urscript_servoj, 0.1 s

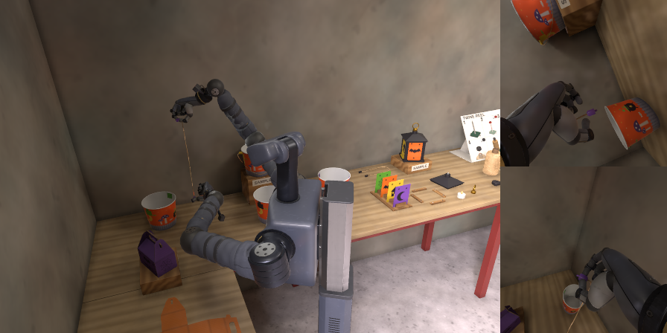R joints 111 51 -47 81 70 -95 45, 572 -336 592, 38 32 -87, 92 -28 29, 2, tips 19 34 106, 19 56 107, 6 45 62, -10 43 56, -22 41 51. L joints 79 -21 -93 66 10 -39 -2, 553 -359 213, 93 -19 -32, 20 98 0, 19, tips 17 -23 106, 17 -71 108, 6 -43 75, -10 -41 66, -22 -39 60. Torso joints 647. Base. Camera -122 1004 1063, 25 -87 -43, -97 -25 -7
servoj([1.9301, 0.8858, -0.8268, 1.4136, 1.2260, -1.6585, 0.7842]) # right
rq_move(251) # right
set_thumb([0.019, 0.034, 0.106]) # right
set_index([0.019, 0.056, 0.107]) # right
set_middle([0.006, 0.045, 0.062]) # right
set_ring([-0.010, 0.043, 0.056]) # right
set_little([-0.022, 0.041, 0.051]) # right
servoj([1.3869, -0.3668, -1.6252, 1.1552, 0.1831, -0.6789, -0.0362]) # left
rq_move(204) # left
set_thumb([0.017, -0.023, 0.106]) # left
set_index([0.017, -0.071, 0.108]) # left
set_middle([0.006, -0.043, 0.075]) # left
set_ring([-0.010, -0.041, 0.066]) # left
set_little([-0.022, -0.039, 0.060]) # left
set_torso([0.647])
set_base([0.000, 0.000, 0.0000])

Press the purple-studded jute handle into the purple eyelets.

rq_move(255) # right
set_thumb([0.020, 0.042, 0.102]) # right
set_index([0.020, 0.049, 0.103]) # right
set_ring([-0.011, 0.043, 0.056]) # right
set_little([-0.021, 0.041, 0.051]) # right
rq_move(205) # left
set_thumb([0.016, -0.023, 0.106]) # left
set_index([0.016, -0.071, 0.108]) # left
set_little([-0.021, -0.039, 0.060]) # left
set_base([0.000, 0.000, 0.0002])
